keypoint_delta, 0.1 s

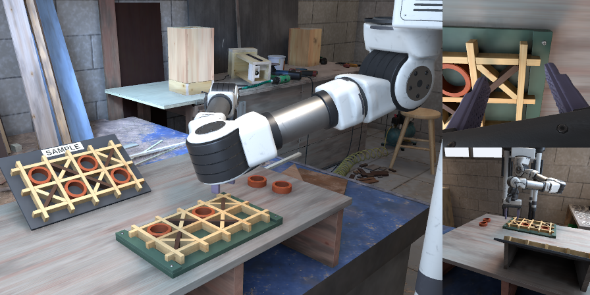R 10 446 1080, 1 100 0, 52 0 86, 65. Base. Camera 515, 0 31 95, 100 -1 0

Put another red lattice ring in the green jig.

R528500546498500496503500504 B500500500
